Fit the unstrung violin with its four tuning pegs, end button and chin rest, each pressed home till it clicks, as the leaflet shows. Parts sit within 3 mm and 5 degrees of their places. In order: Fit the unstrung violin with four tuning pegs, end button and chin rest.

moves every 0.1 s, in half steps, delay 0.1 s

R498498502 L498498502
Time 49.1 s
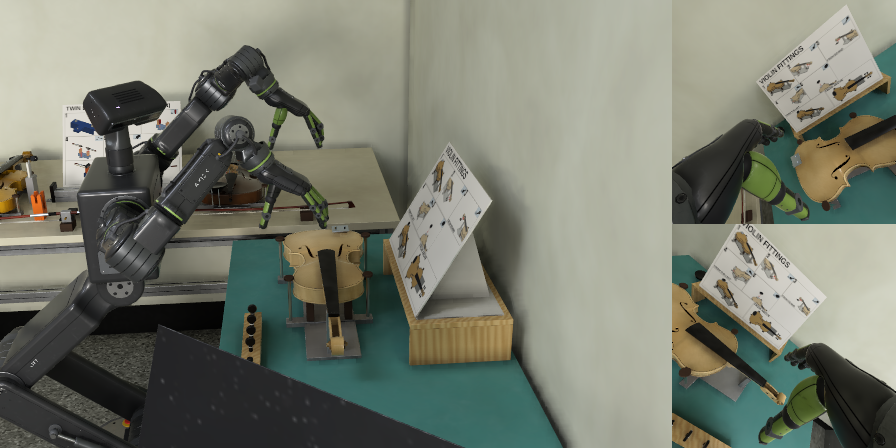C523 R474655624499600500599501514096t515488623i521606624m504606625r487607622l472604602e402656591 L472640709499600500401499486096t515512623i521394624m504394625r487393622l472396602e417619771

B499498499
B498492497
B496483494
B494474491
B493467488
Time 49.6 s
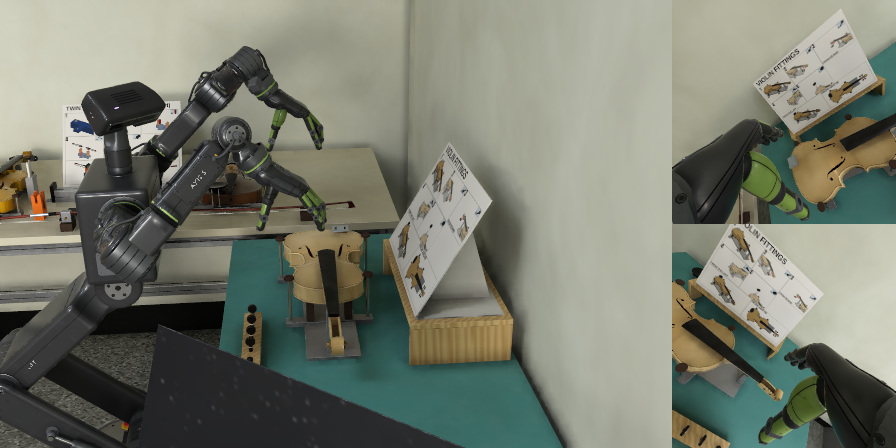C523 R472655616499600500599501513096t515488623i521606624m504606625r487607622l472604602e399656583 L472640702499600500401499488096t515512623i521394624m504394625r487393622l472396602e417620763

B491460485
B489454483
B488450482
R496496501 B487447481
R496496503 B487445480
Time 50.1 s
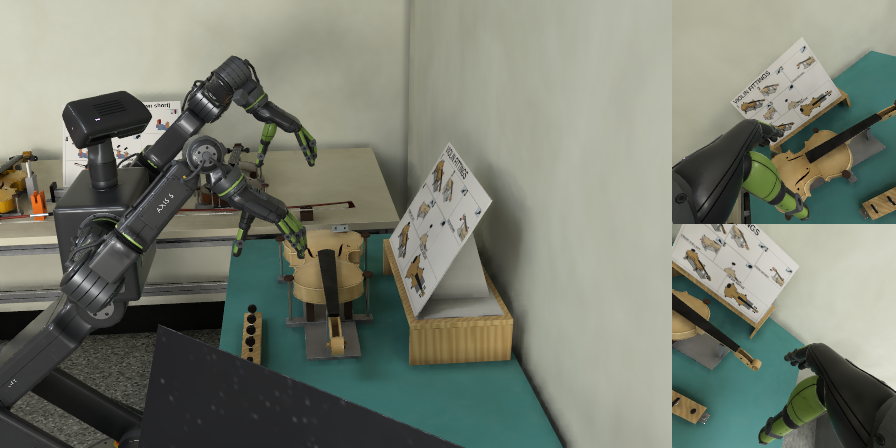C523 R464655586499600500600501507096t515488623i521606624m504606625r487607622l472604602e390656562 L468640671499600501400499493096t515512623i521394624m504394625r487393622l472396602e417619740

B487444480
B487444480
B487445480
B487448481
B489453483
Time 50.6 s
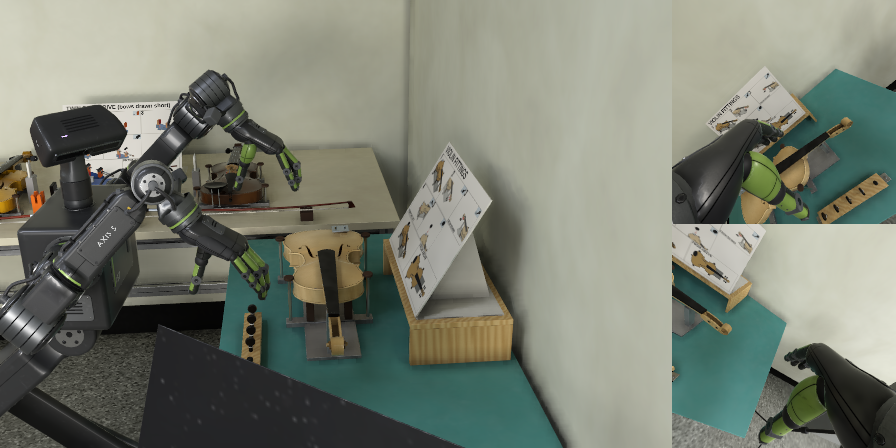C523 R450655547499600500600501499096t515488623i521606624m504606625r487607622l472604602e375656529 L461640632499600501400499501096t515512623i521394624m504394625r487393622l472396602e415620705

B490459485
B492465487
B494472489
B495480492
B497488496
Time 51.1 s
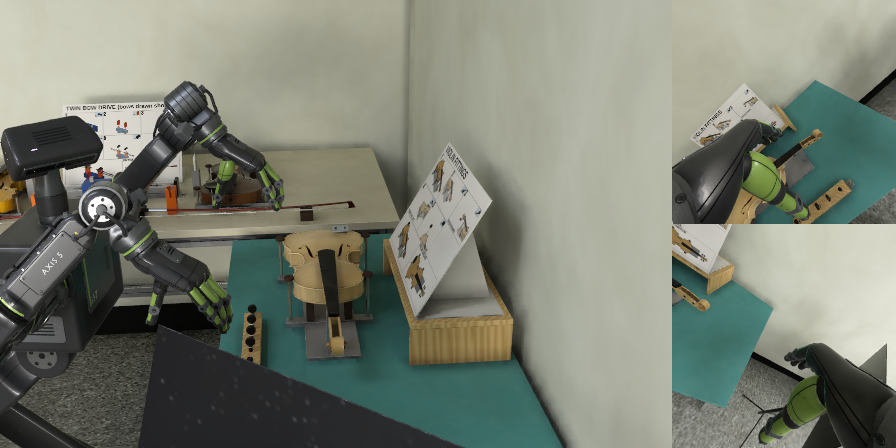C523 R439655522499600500600501494096t515488623i521606624m504606625r487607622l472604602e362656506 L454640607500600501400499506096t515512623i521394624m504394625r487393622l472396602e412619681

hold
hold
B500500500
Lm500503500
Li498500500m500520498r500513502l500503502
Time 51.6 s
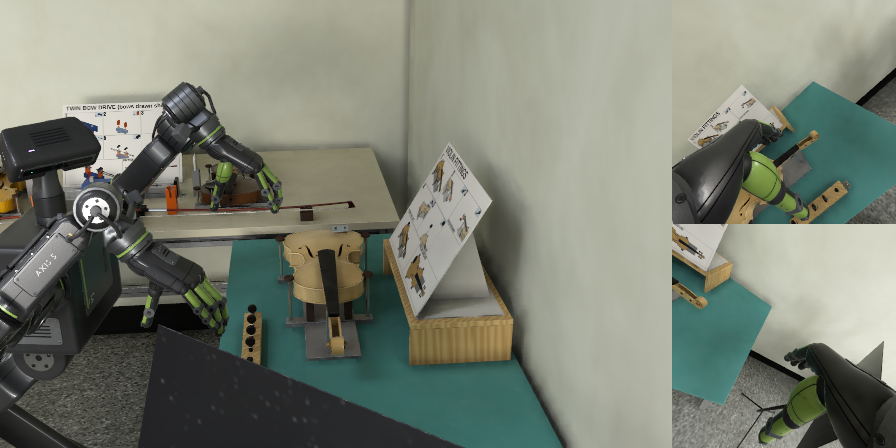C523 R438655521499600500600501494096t515488623i521606624m504606625r487607622l472604602e360656503 L454640605499600500400499507096t515512623i521394624m504394625r487393622l472396602e412620677

Li496500500m500547483r500540494l502524507
Li495500500m502556459r502561468l506556494
Lm502540454r503552450l507561465
Li498500500m502516467r502525452l504539454
Lr501505473l502510464
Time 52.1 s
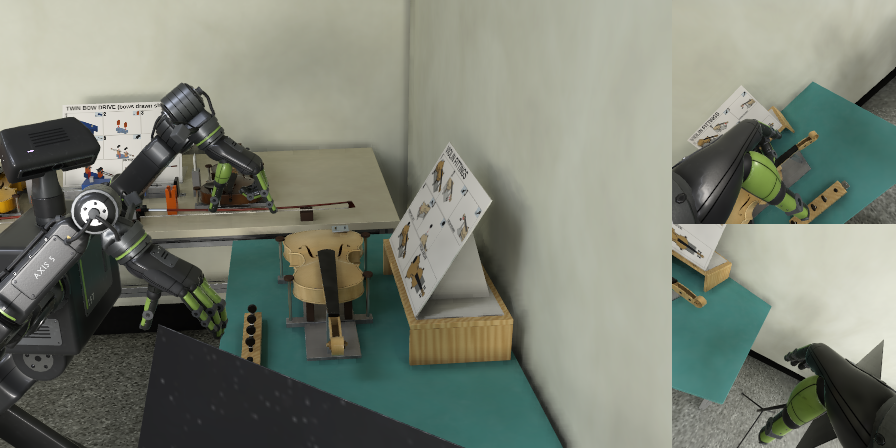C523 R438655520499600500600501494096t515488623i521606624m504606625r487607622l472604602e360656503 L453640605499600501400499507071t515512623i516396624m506456579r490460576l479462575e412619676

Lm500501496l500500488
Lt500498501i500502501l501499495
L497508513502506498500t500488501i500511501m500500499
L493522528504516497500
L492538542505528495500t500487501i500514501l500500499
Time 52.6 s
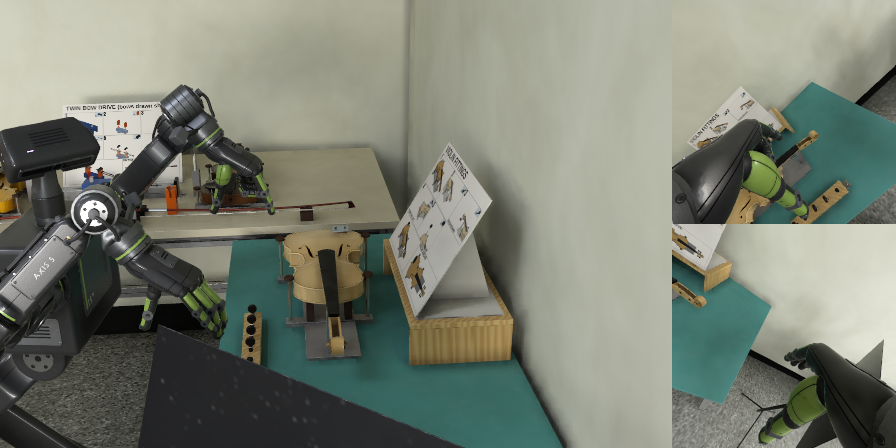C523 R438655520499600500600501494096t515488623i521606624m504606625r487607622l472604602e360656503 L453643607501600502401500512058t515504625i516405625m506457574r490460566l479461560e413620681

L492548553505536493500i499513500
L490556559507540493500t500495499i500513500
L488558562507540493500t500491500i500511500
L488558560509540492500t500490500i500512500e512540587
L490558559509540492500t500490500i500512500e505542585
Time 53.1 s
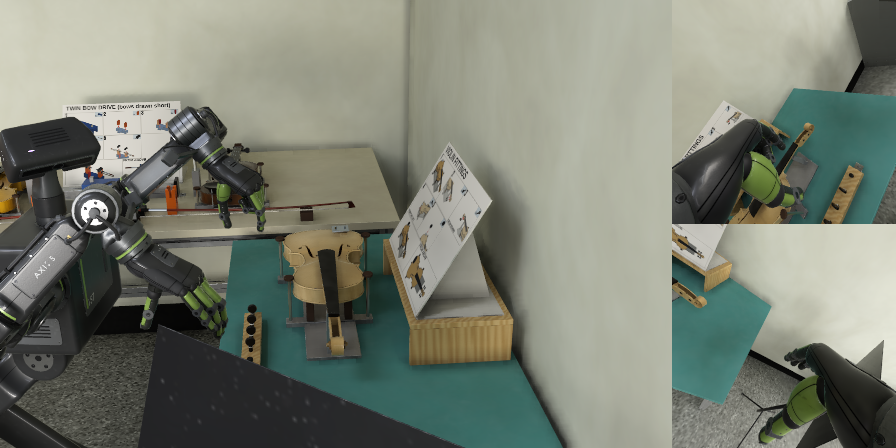C523 R438655520499600500600501494096t515488623i521606624m504606625r487607622l472604602e360656503 L451658622510599507412506547035t515490625i515423626m506456574r490460566l478461560e419630706

L490558559507540494500t500492500i500512500
L488558562507540494500t500491500i500505500
L488556562509542492500t500491500i500505500
L490558561509542492500t500489500i500504500
L490558559507540494500t500498499i500504499
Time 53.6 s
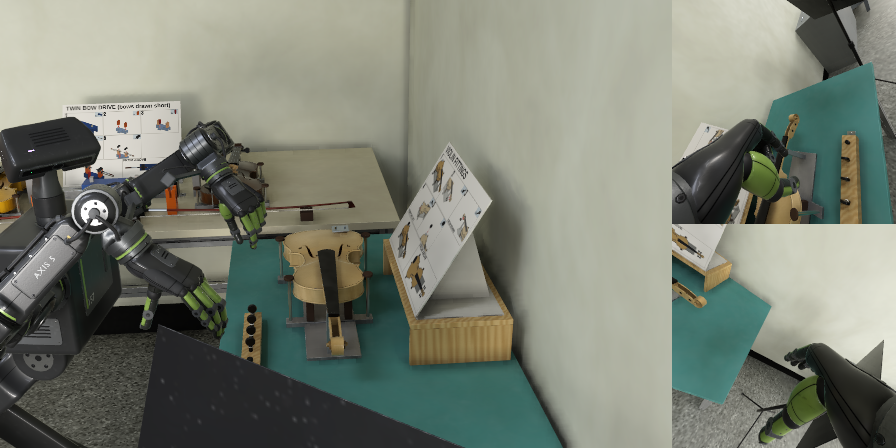C523 R438655520499600500600501494096t515488623i521606624m504606625r487607622l472604602e360656503 L449674638520598508437506578016t515477625i516434626m506457574r490460566l478461560e418645728

L490558559507540494500t501486496i502516495m500500498r500500498l500499498
L490558559509540492500t500497499i500502499m500499500r500499500l501500500
L491560557509540492500t501484496i502512496m500500499r500500499l501500499e461552561
L491562549507538493500t502475491i503520491m500500497r500500497l501500497e461546551
L492562540507536494500t504468485i506529484r500500497l501500497
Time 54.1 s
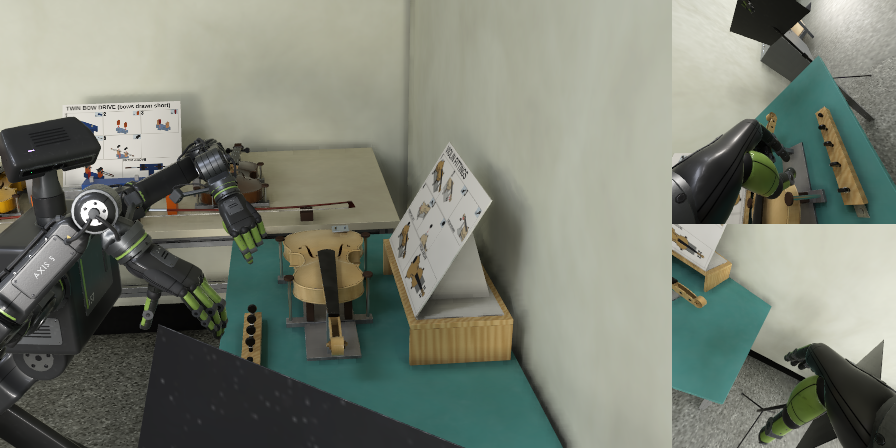C523 R438655520499600500600501494096t515488623i521606624m504606625r487607622l472604602e360656503 L447691653529595505471504596000t516460621i518450621m506456573r490460565l479461558e410661746

L494558532507532494500t499509503i498487504m500500502r500500502l500500501
L497556523505528495500t499512504i496485505r500500502l500500502
L497552515503520495500m500500502r500500502l500500502
L498546511502510498500m500500501r500500501l500500501
L499542506502504500500t500502500
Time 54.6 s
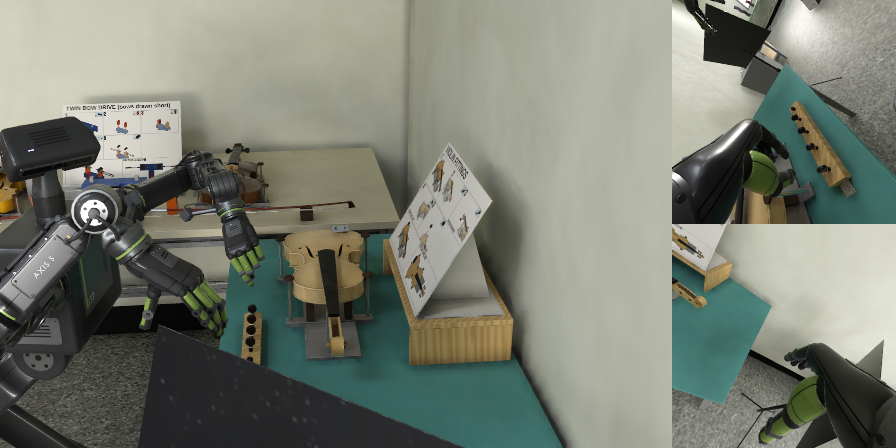C523 R438655520499600500600501494096t515488623i521606624m504606625r487607622l472604602e360656503 L447706658534594502492501600009t515470624i515436626m506456574r490460565l479461559e405670752

L498540502
L500534502
L500526502
L498516502t500499500
hold
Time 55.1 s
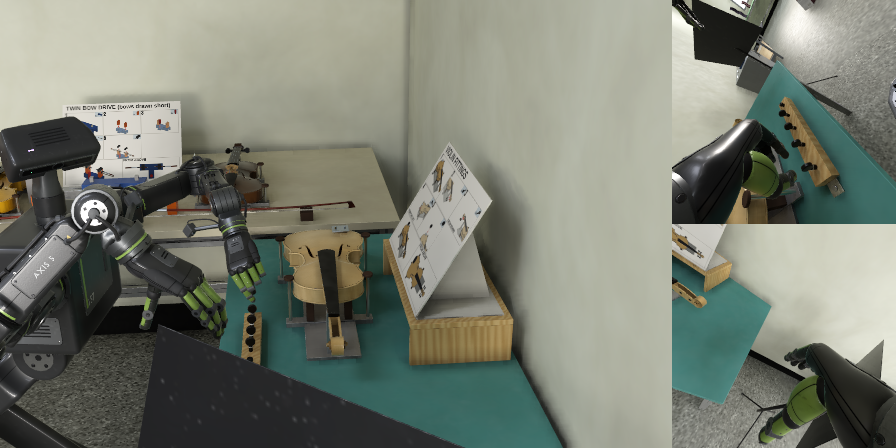C523 R438655520499600500600501494096t515488623i521606624m504606625r487607622l472604602e360656503 L447715659534594503493500600009t515471624i515436626m506456575r490460566l479461560e404673752

hold
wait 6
L499504504
L497514507
L496522509
L498526509498500500500
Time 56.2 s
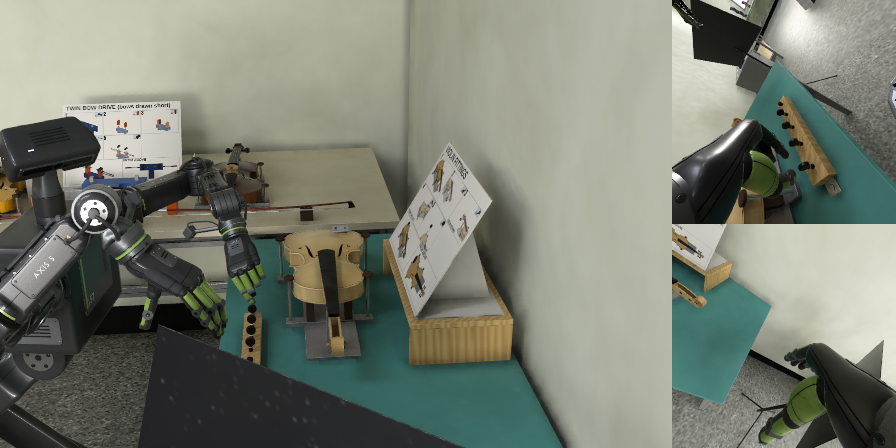C523 R438655520499600500600501494096t515488623i521606624m504606625r487607622l472604602e360656503 L447716659534594503493500600008t515470624i515436626m506456575r490460566l479461560e404674753

L497526507
L499524504e497504505
L498518500
L498512500
hold
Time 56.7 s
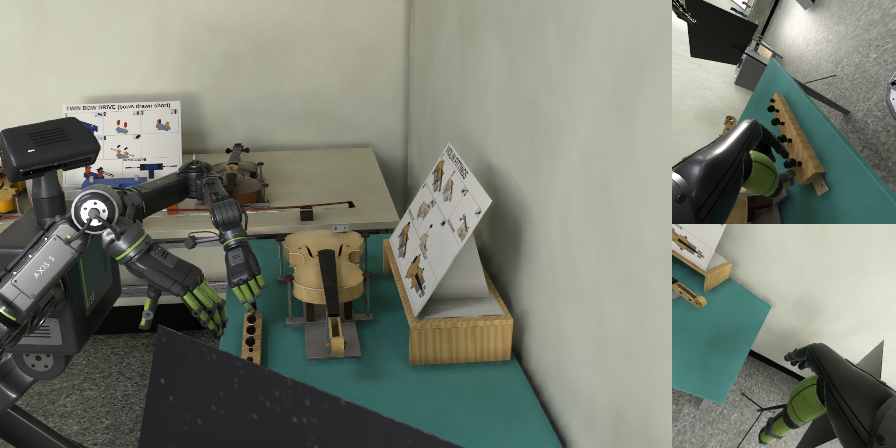C523 R438655520499600500600501494096t515488623i521606624m504606625r487607622l472604602e360656503 L446724660534594502493501600008t515470624i515436626m506456575r490460566l479461560e402677754

hold
hold
Lt500496501i500506500
hold
Lt500496500i501506500
Lt500494500i501506500
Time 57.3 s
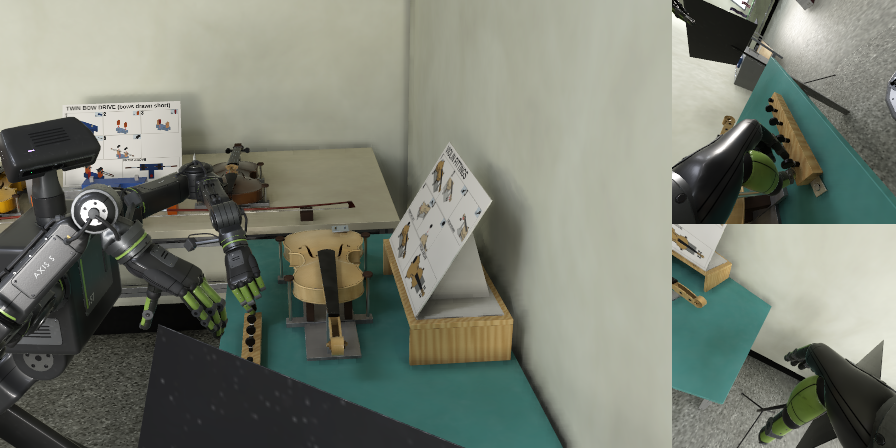C523 R438655520499600500600501494096t515488623i521606624m504606625r487607622l472604602e360656503 L446724660534594502493501600004t515467625i515440626m506456575r490460566l479461560e402677754

Lt500494500i501506500
Lt500495500i501506499
Lt501497498
L500500502t501492497i501509497m500500498r500500499l500500499
Lt502487495i502514495m500500497r500500497l501500497
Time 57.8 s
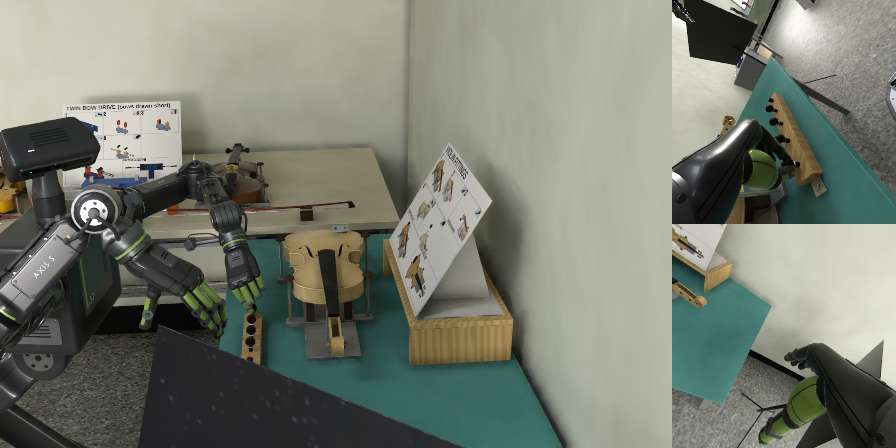C523 R438655520499600500600501494096t515488623i521606624m504606625r487607622l472604602e360656503 L446724660534594502493501600000t515463625i516445626m506456575r490460566l479461560e402677754

Lt501486495i502515494m500500497
Lt501486495m500500497r500500497
L498494500m500500497r500500497l501500497
L498486500m500500497
L498474502m500500497r500500497
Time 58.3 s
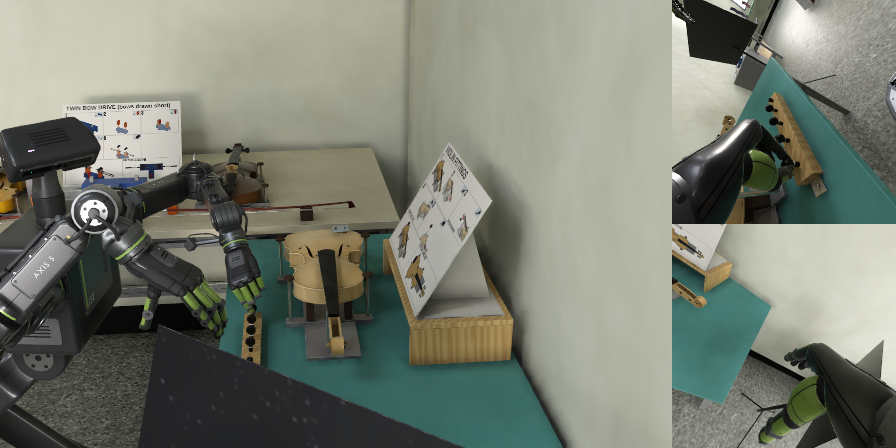C523 R438655520499600500600501494096t515488623i521606624m504606625r487607622l472604602e360656503 L446724660534594502493501600000t515462624i516446626m506456570r490460562l479461556e402677754

L498466502m500500497r500500497l500500498
L498460502
L500454502m500500497r500499498l500499498
L500448500502502498500
L501438494505504495500
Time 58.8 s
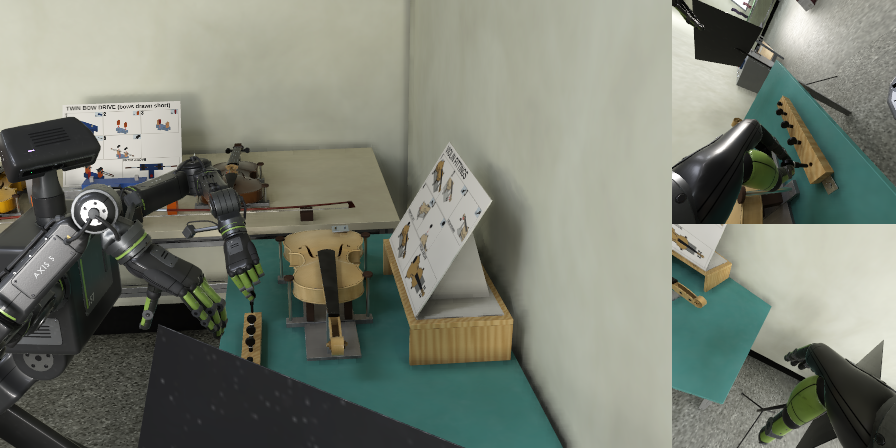C523 R438655520499600500600501494096t515488623i521606624m504606625r487607622l472604602e360656503 L446713660534594502493501600000t515462624i516446626m506456565r491460558l479460553e403672753

L507446482514512489500m500499498r499499499l500499499
L514470467525522483500e552464455
L516490456532530477500e560464443
L517500454534532475500r500499499l500499499e559470437
L517504454533532473500e553474438
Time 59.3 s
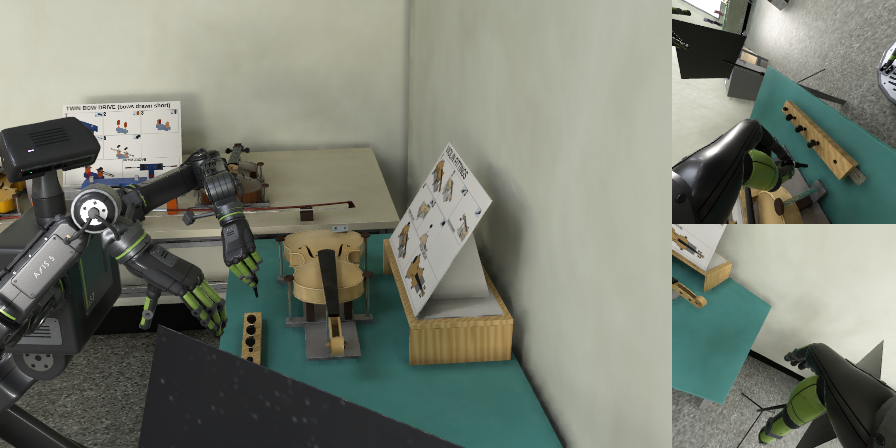C523 R438655520499600500600501494096t515488623i521606624m504606625r487607622l472604602e360656503 L449704654547588511508484598000t514462624i516446626m506455563r490459557l479459552e412665744

L518504456533532473500
L516504456534532475500
L516504456534532475500
L516506456531534473500
L516506458531534473500
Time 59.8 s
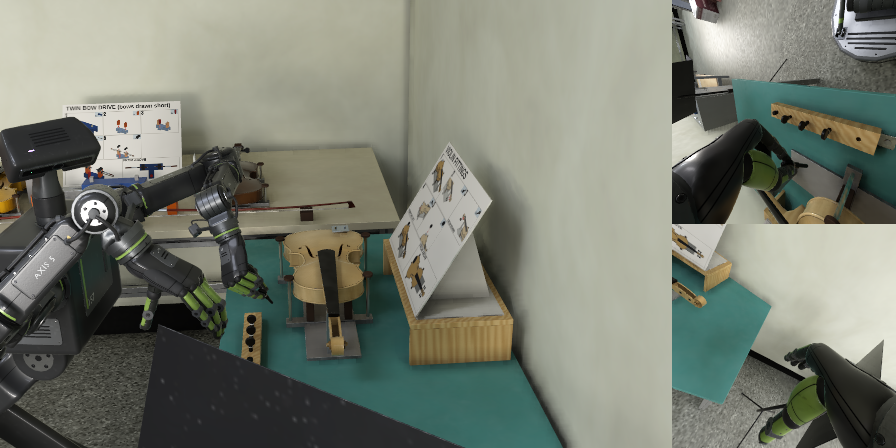C523 R438655520499600500600501494096t515488623i521606624m504606625r487607622l472604602e360656503 L456705640573566517529447579000t514462624i516446626m506455563r490458556l478458551e426658722

L516506460534532475500
L516506460534532475500
L516506458533532473500
L516504458531532473500
L516504460532532475500
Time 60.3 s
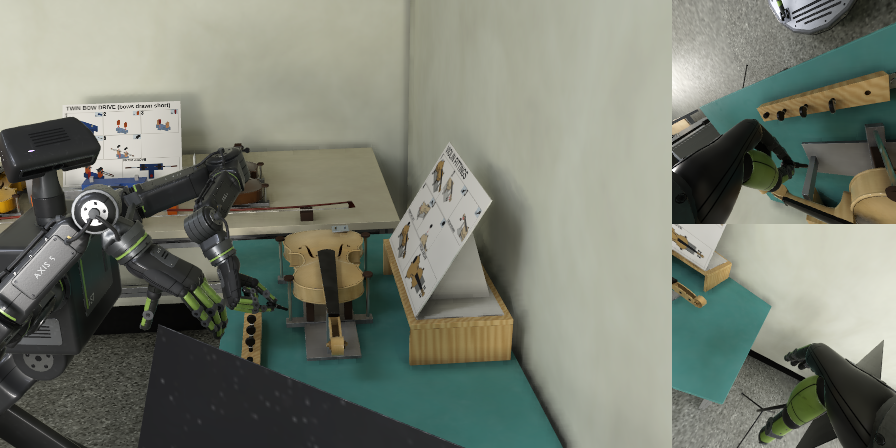C523 R438655520499600500600501494096t515488623i521606624m504606625r487607622l472604602e360656503 L461706627591541508532418547000t514462624i516446626m506455563r490458556l478458551e431653704

L519506462534532475500e506484440
L521506461534532475500e502482440
L520506459534534475500
L525510462532532475500
L534514465528530478500
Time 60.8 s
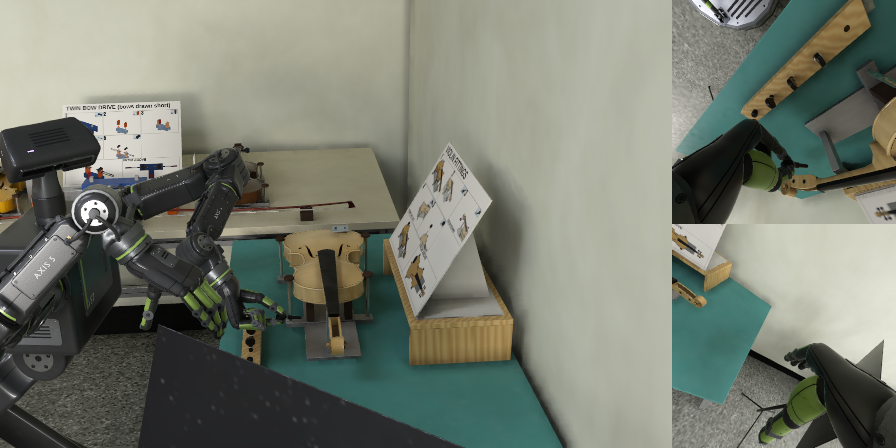C523 R438655520499600500600501494096t515488623i521606624m504606625r487607622l472604602e360656503 L467707616597520490521403514000t514462624i516446626m506455563r490458556l478458551e432650692

L533514471523524481500t503486496r500499499
L527512482516516487500
L514506491509510494500
L506500499504504497500
hold
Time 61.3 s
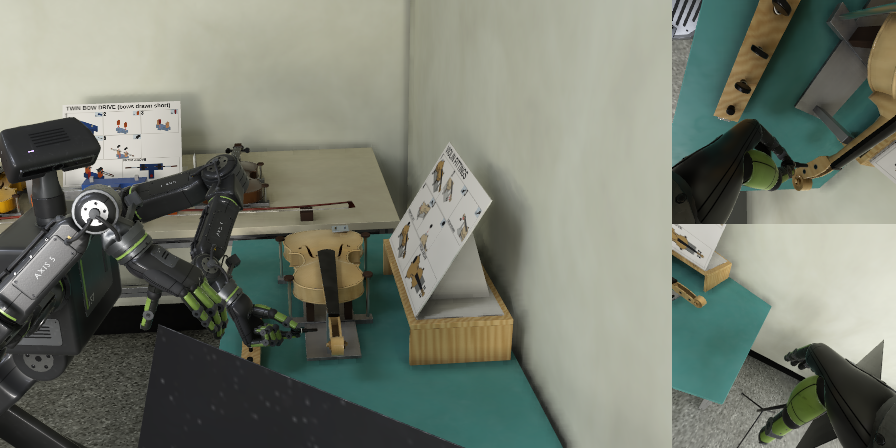C523 R438655520499600500600501494096t515488623i521606624m504606625r487607622l472604602e360656503 L475710608596509474507401492000t515462625i516446626m506455563r490457556l478458551e432651684

hold
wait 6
L496498503
hold
hold
hold
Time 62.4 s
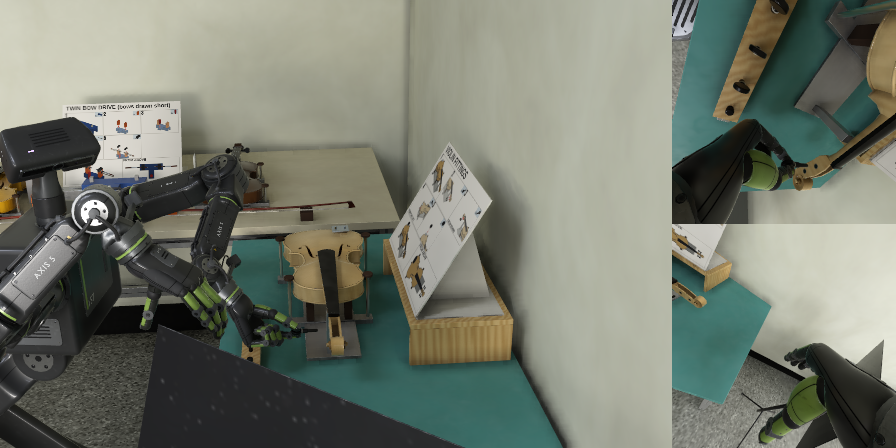C523 R438655520499600500600501494096t515488623i521606624m504606625r487607622l472604602e360656503 L474710608596509474507401492000t515462625i516446626m506455563r490457556l478458551e432651684

L502498502498500500500
L505498503
L509498502496502499500
L511498504494502499500
L511498506494500499500
L511498504494502499500
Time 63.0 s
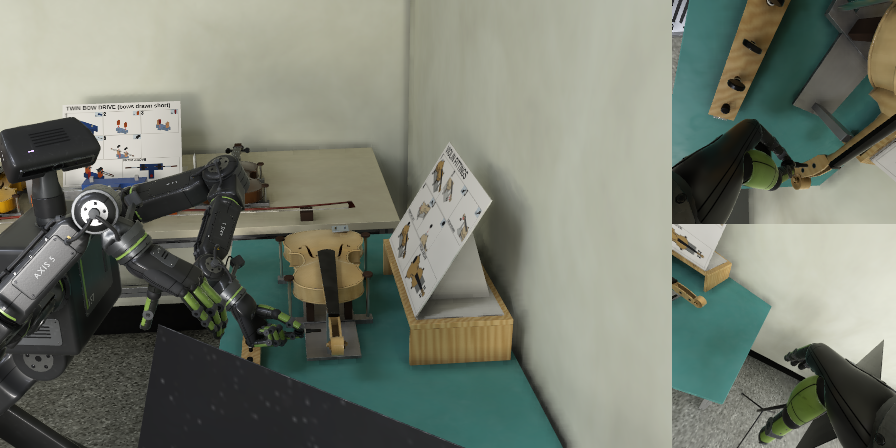C523 R438655520499600500600501494096t515488623i521606624m504606625r487607622l472604602e360656503 L477711609596508473507400495000t515462625i516446626m506455563r490457556l478458551e433652685

L509500502496502499500
L509498504
L507498503
L505498503
L505498503
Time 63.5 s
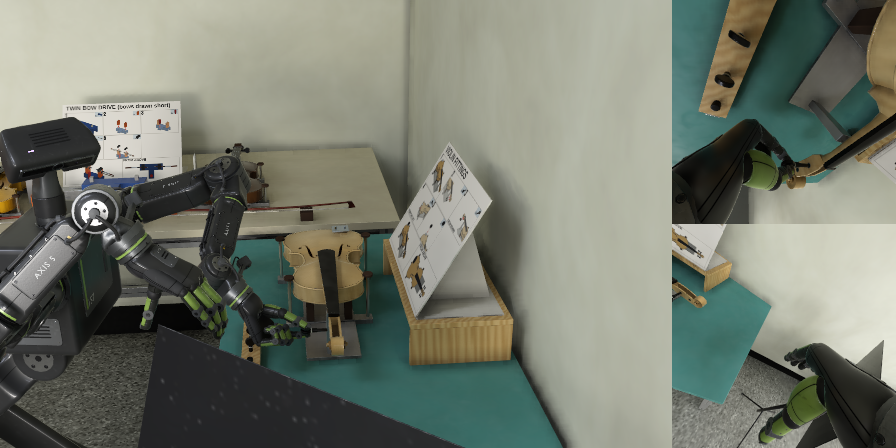C523 R438655520499600500600501494096t515488623i521606624m504606625r487607622l472604602e360656503 L480711609596506472506400498000t515462625i516446626m506455563r490457556l478458551e433654687

L505496503
L505498503
hold
L500498502
hold
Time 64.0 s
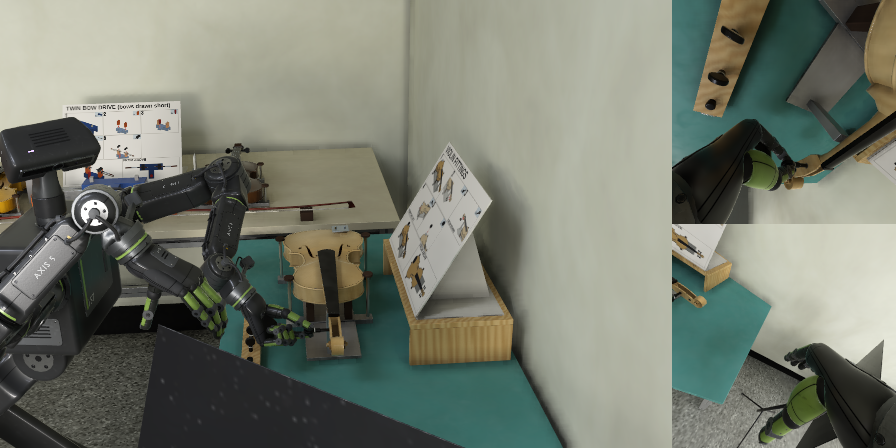C523 R438655520499600500600501494096t515488623i521606624m504606625r487607622l472604602e360656503 L481711609596506472506400498000t515462625i516446626m506455563r490457556l478458551e433654687

hold
hold
L500496502
L503496504
L505496503
L507498503
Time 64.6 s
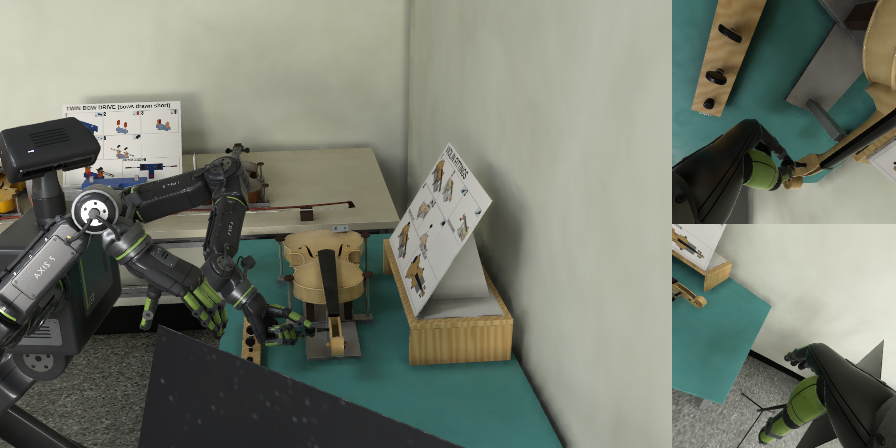C523 R438655520499600500600501494096t515488623i521606624m504606625r487607622l472604602e360656503 L482710609596506472506400498000t515462625i516446626m506455563r490457556l478458551e433654688

L509498504
L511498506
L513498505
L515498505
L511498504
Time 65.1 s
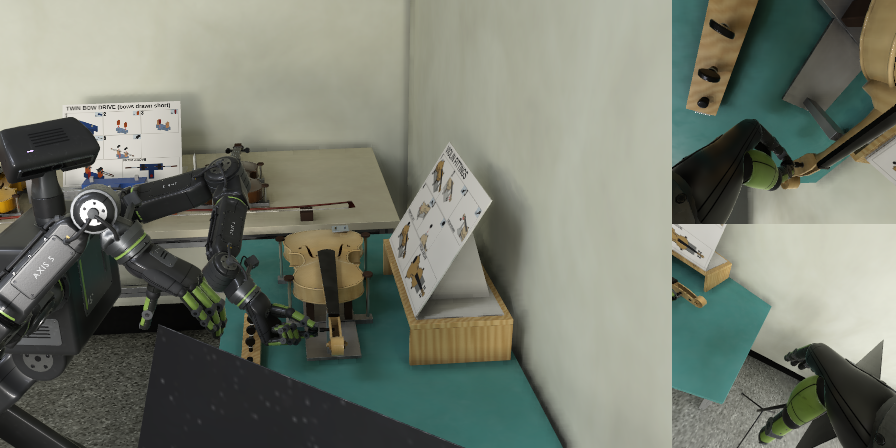C523 R438655520499600500600501494096t515488623i521606624m504606625r487607622l472604602e360656503 L484710609596506471506400498000t515462625i516446626m506455563r490457556l478458551e433654688

L509496504500500498500
hold
hold
hold
L501498504t502493498i501507498
L496498503500498500500t501500500i500500501
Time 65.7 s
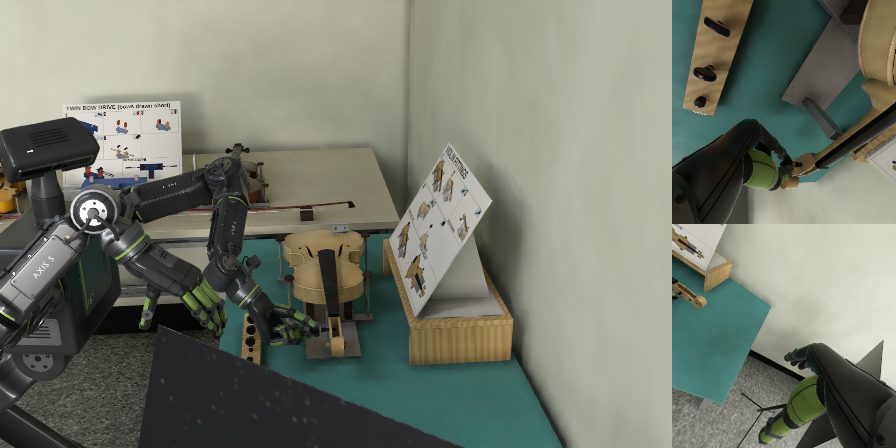C523 R438655520499600500600501494096t515488623i521606624m504606625r487607622l472604602e360656503 L484710609596506471506400498000t514462625i516446626m506455563r490457556l478458551e433654688

Lt500502500i500498500
L496498501t500504500i500496500
L492498502t500508500i499491499m500500502r500501502l500501501
L486498501i499491499m500499504r500502506l500502505
L480498500t500504499i499495499m500501507r500501504l500501504
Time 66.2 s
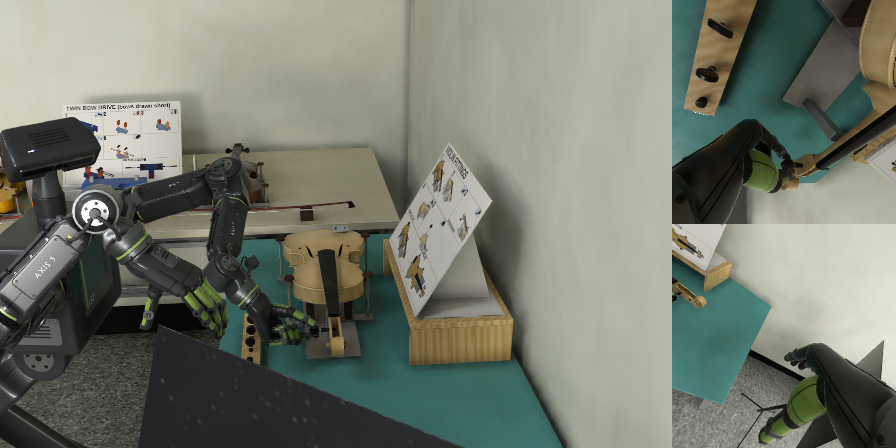C523 R438655520499600500600501494096t515488623i521606624m504606625r487607622l472604602e360656503 L483711610596506472506400498006t514468625i516439626m506455564r490458557l478459551e433654688

L475498499t501500500m500501504r500501503l501502504
L475494499i500501500m500502505r500501505l501501504
L480490500m500501504l501501504
L486484503r500500504
L493482504m500500502
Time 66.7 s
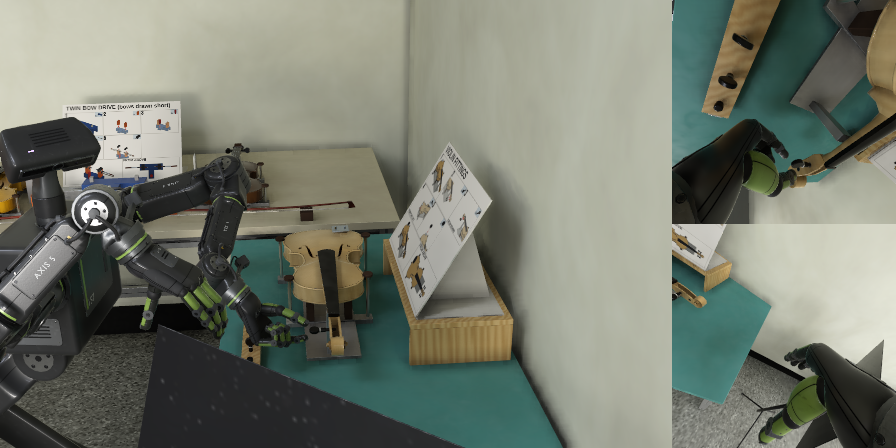C523 R438655520499600500600501494096t515488623i521606624m504606625r487607622l472604602e360656503 L478709609596506472506400498008t515470625i515436625m506457572r490460564l479461558e433652688

L495484503m500499502r500500501l500500501
L496486503
hold
hold
hold
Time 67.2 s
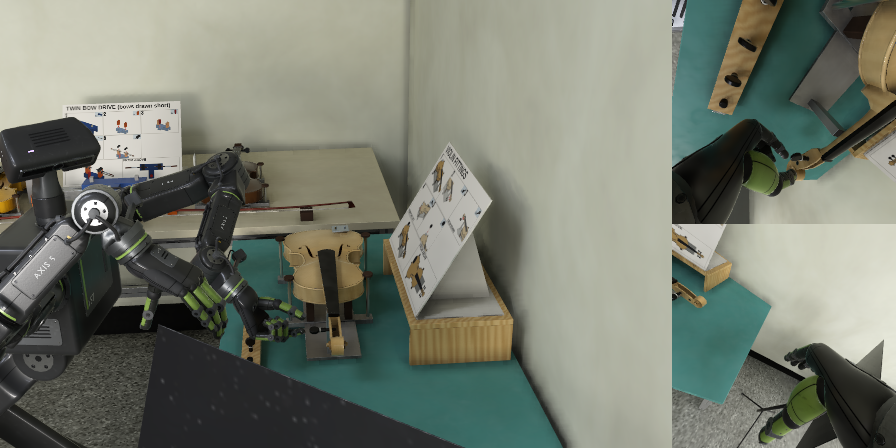C523 R438655520499600500600501494096t515488623i521606624m504606625r487607622l472604602e360656503 L477707609596506472506400498008t515470625i515436625m507456574r490460566l479461560e432651688

L500498502
L502498502
L504498501
L507498503
L507496505
L509496504
